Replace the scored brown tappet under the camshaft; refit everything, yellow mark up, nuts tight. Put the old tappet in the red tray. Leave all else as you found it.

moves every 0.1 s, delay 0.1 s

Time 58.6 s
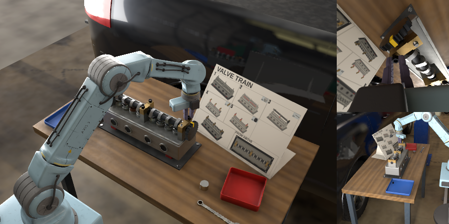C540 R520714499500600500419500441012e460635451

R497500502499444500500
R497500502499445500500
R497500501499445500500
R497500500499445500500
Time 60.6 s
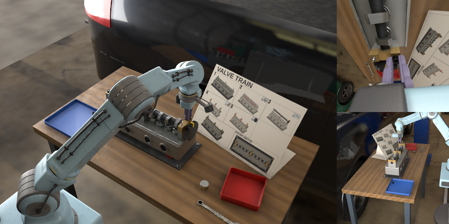C540 R518714497500600500546500589012e475639431

R500500500500500500510
R500500500500500500509
hold
hold
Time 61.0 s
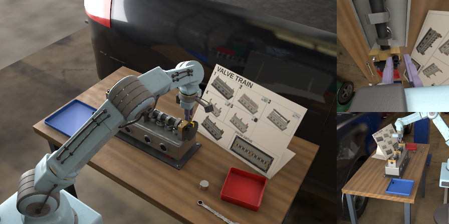C540 R518714497500600500546500589021e475639431

hold
R499500499500505500500
R497500498500511500500e499499497
R496500499500525500500
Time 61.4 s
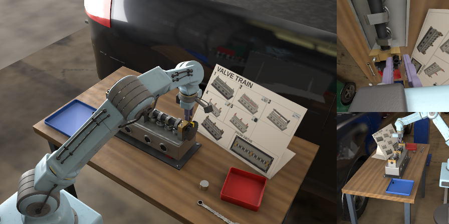C540 R517714497500600500553500585021e475639431

R497500501500541500500
R497499504500549500500
R498500504501552500500
R499500504501553500500
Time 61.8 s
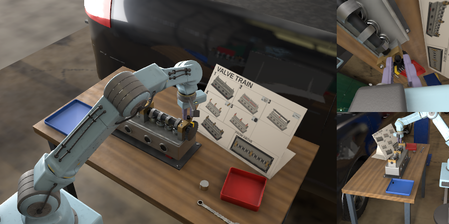C540 R516714498500600500595500532021e471636435

R499500504500553500500
R500500506500553500500e494498511
R501500505500554500500e495500511
R503500504500555500500e493500512
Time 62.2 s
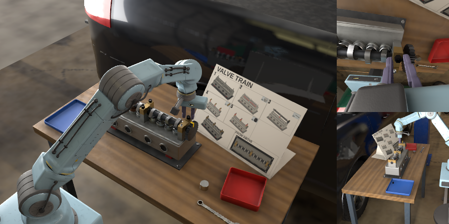C540 R516714500500600500593500463021e468635438

R503500504500555500500e493500513
R504500503500555500500e493500512
R505500502500556500500e493501512
R505500502500556500500e493501512
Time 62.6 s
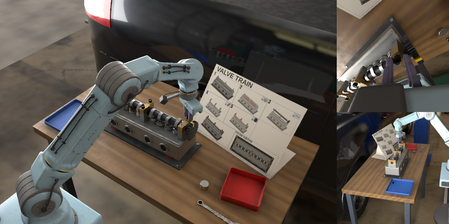C540 R517714501500600500534500406021e466635444

R505500500500555500500e493500511
R505500499500554500500e493500510
R505500498500555500500e493501510
R504500497500556500500e493500509
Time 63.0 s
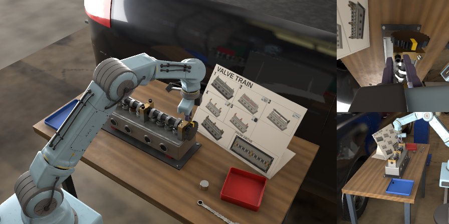C540 R520714501500600500445500417021e462636450

R503500496500556500500e492500509
R502500496500555500500e491499509
R501500496500555499500e491499509
R500500495500555499500
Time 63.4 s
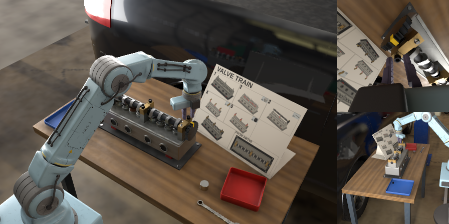C540 R521714499500600499401500486021e458636454

R499500495501556500500
R499500495501555500500
R498500495500555500500
R497500498500548500500
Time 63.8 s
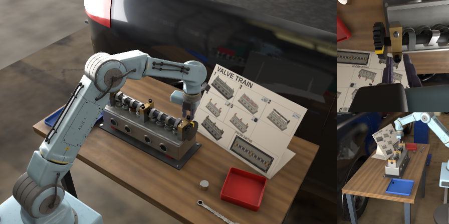C540 R520714497500600500423500564021e454635459

R496500501501532500500
R497500502500516499500
hold
R499500501500501500500
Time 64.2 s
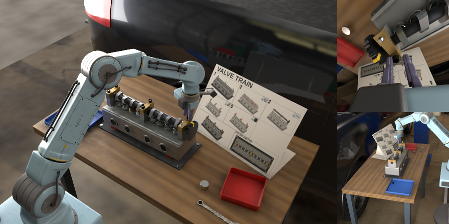C540 R519714497501600499447501585021e451636461

hold
hold
R499500500500499500479
hold
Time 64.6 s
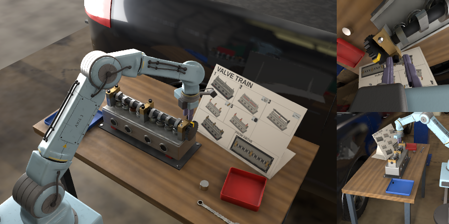C540 R519714497501600500447501585020e451635461

hold
hold
hold
hold
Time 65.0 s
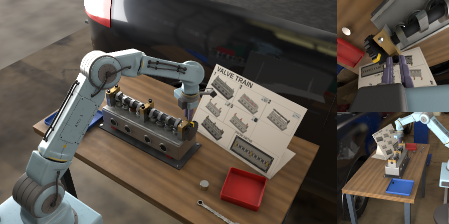C540 R519714497501600500447501584012e451635461

R500500501500489500500
R501500502500466501500
R502500502500449501500
R501500503500442500500e513499485
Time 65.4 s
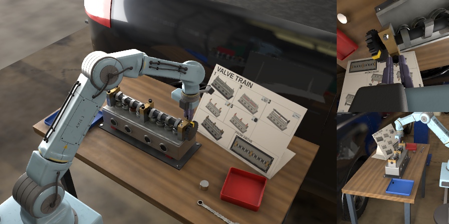C540 R520714498500600500415500553012e453635458

R501500503500442500500
R500500504499442500500
R499500504499443500500
R499500504499445501500
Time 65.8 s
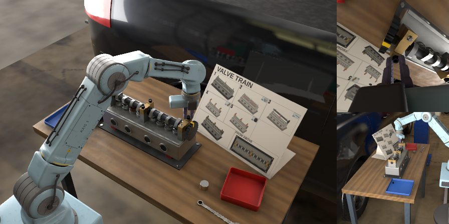C540 R520714499501600500402501480012e457635454

R498500503499445500500
R498500503500445500500e510499488
R497500502500445501500
R497500502500444500500
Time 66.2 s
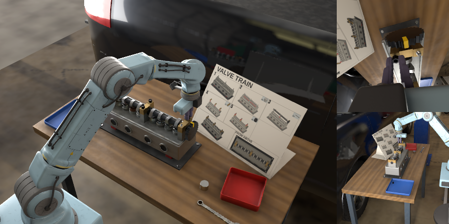C540 R519714500500600500449500414012e461635449

R496500501499445500500
R496500501499445500500
R496500500499445500500
R497500499500445500500e510502487
